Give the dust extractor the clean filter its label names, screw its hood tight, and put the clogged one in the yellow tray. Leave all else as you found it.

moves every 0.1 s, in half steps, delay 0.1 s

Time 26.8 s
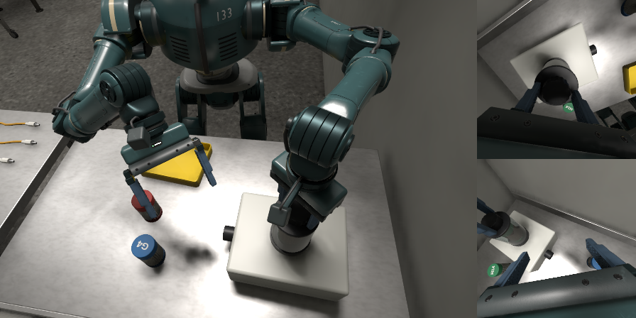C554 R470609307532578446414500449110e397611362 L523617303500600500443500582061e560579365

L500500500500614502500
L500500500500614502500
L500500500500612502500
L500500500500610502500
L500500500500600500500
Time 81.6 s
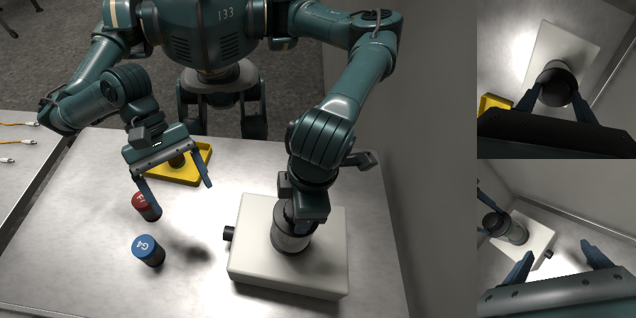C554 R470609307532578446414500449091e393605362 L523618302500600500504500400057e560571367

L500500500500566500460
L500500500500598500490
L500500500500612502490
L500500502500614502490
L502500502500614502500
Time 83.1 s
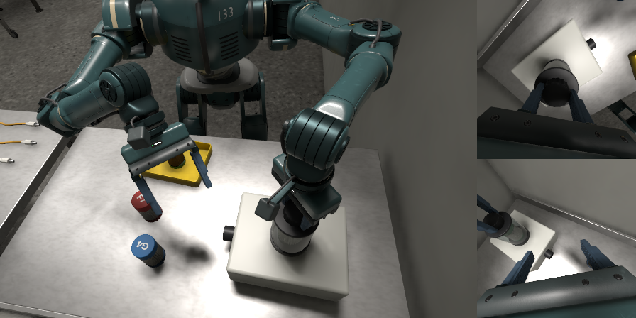C554 R470609307532578446414500449091e393605362 L522618302501600498459502591048e560576366

L506500502504614502500
L506500500504614502500
L506500500504610500500
L506500500504598500500
L506500498504584498500
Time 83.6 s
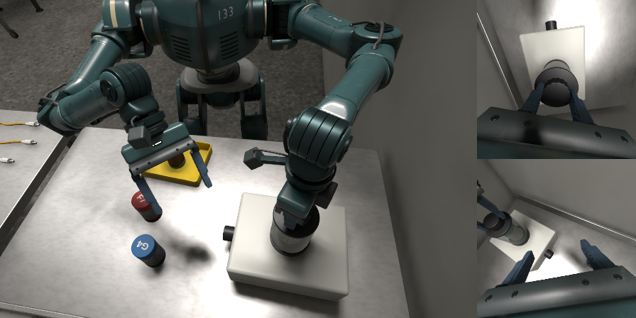C554 R470609308532578446414500449091e393605363 L523618302499600498559502580048e561577366

L506500498502570498500
L506500498502556498500
L506500498502532498500
L506500498500512498500
hold
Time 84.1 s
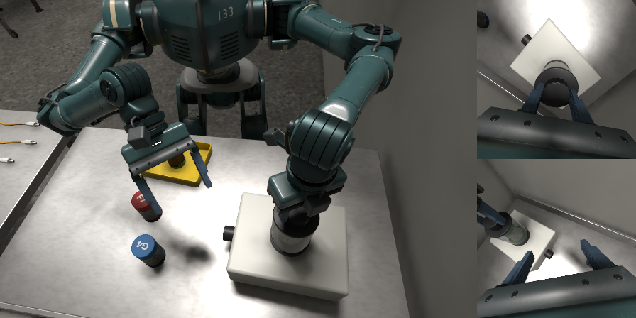C554 R470609307532578446414500449091e393605363 L523619302499600500593501536048e560578366

hold
L504500498500518498500
L504500498500532498500
L504500498500536498500
L504500498500538498500
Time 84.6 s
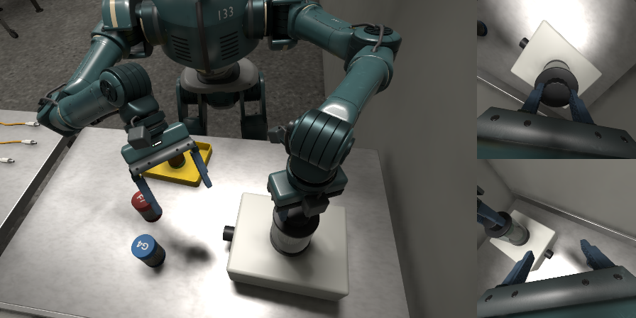C554 R470609307532578446414500449091e393605363 L523619302499600500597501525048e560578366

L504500498500540498500
L504500500500542500500
L502500502500532500500
hold
hold
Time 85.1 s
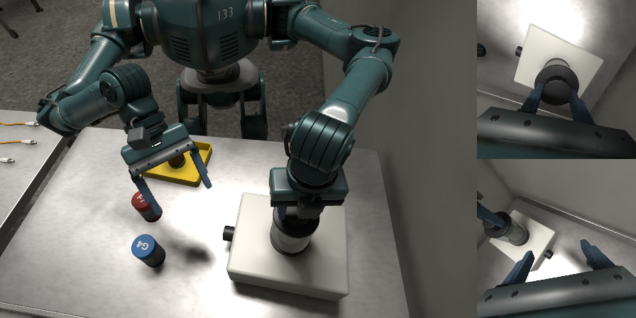C554 R470609307532578446414500449091e393605362 L523618301499600500600501500049e560578365

L504500506502512498540
hold
hold
hold
hold
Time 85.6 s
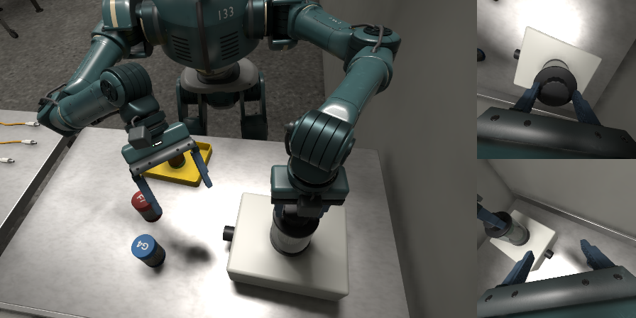C554 R470609307532578446414500449091e393605363 L524618302500600500600500496068e560578366

hold
hold
hold
L500496500
L500480500
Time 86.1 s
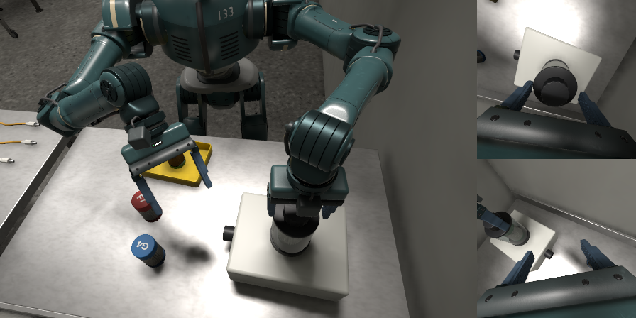C554 R470609307532578446414500449091e393605363 L523618302500600500600500494088e560578366

L498458502
L500434512
L502418526
L504426548e526452528
L505446562e540452536
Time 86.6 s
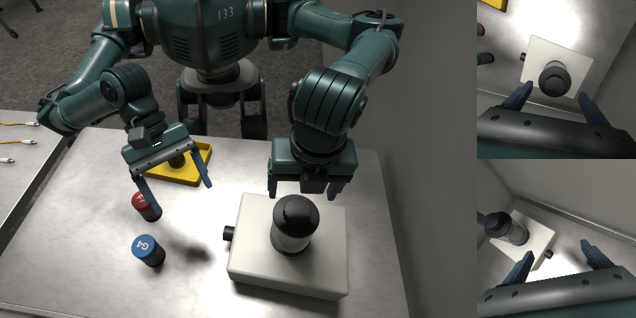C554 R470609307532578446414500449091e393605363 L523603306500600500600500494088e559572367

L505466556500500500500e538464534
L504478540e526474526
L502490520e512486514
L500498508
hold
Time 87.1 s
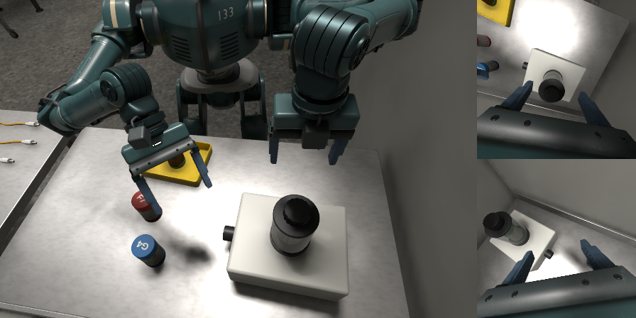C554 R470609307532578446414500449091e393605363 L524596317500600500600500494088e567563374

hold
hold
hold
hold
hold
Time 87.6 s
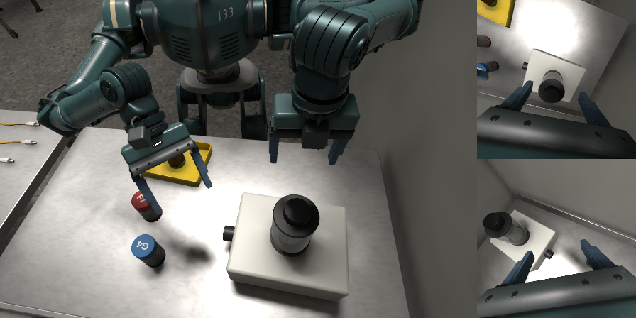C554 R470609307532578446414500449091e393605362 L524596317500600500600500494088e567563374

hold
hold
hold
hold
hold
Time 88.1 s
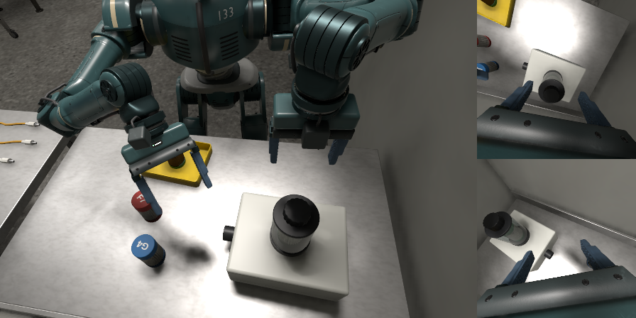C554 R470609307532578446414500449091e393605362 L524596317500600500600500494088e567563374

done
